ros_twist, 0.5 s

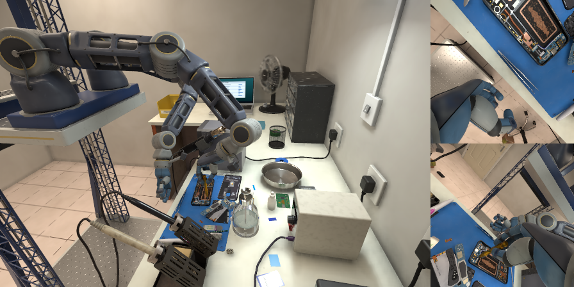R 649 -102 106, -11 0 -99, -99 10 11, 0, tips 14 34 103, 20 50 105, 4 45 103, -9 32 49. L 487 -124 23, 15 -94 -31, 10 -30 95, 13, tips 14 -21 91, 14 -58 91, 6 -36 62, -9 -34 55. Camera 813 -630 516, -21 87 -45, 98 20 -6

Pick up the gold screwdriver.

right_twist: {linear: {x: -0.003, y: -0.009, z: 0.006}, angular: {x: 0.02, y: 0.01, z: -2.07}}
right_gripper: {position: 0.000}
right_thumb: {thumb_x: 0.000, thumb_y: 0.000, thumb_z: 0.000}
right_index: {index_x: 0.000, index_y: 0.000, index_z: 0.000}
right_middle: {middle_x: 0.000, middle_y: 0.000, middle_z: 0.000}
right_ring: {ring_x: 0.000, ring_y: 0.000, ring_z: 0.000}
left_twist: {linear: {x: 0.000, y: 0.000, z: 0.000}, angular: {x: 0.00, y: 0.00, z: 0.00}}
left_gripper: {position: 0.013}
left_thumb: {thumb_x: 0.000, thumb_y: 0.000, thumb_z: 0.000}
left_index: {index_x: 0.000, index_y: 0.000, index_z: 0.000}
left_middle: {middle_x: 0.000, middle_y: 0.000, middle_z: 0.000}
left_ring: {ring_x: 0.000, ring_y: 0.000, ring_z: 0.000}
